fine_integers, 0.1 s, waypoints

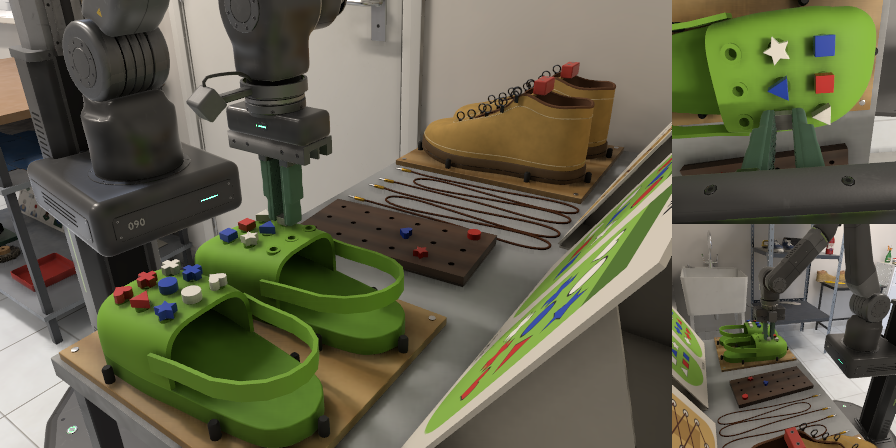R 467 -14 97, 0 0 -100, -99 -15 0, 14. Camera 926 -365 365, -65 61 -45, 70 72 -4
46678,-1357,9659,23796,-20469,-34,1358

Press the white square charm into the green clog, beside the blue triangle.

46643,-1276,9796,23830,-20378,-4,0
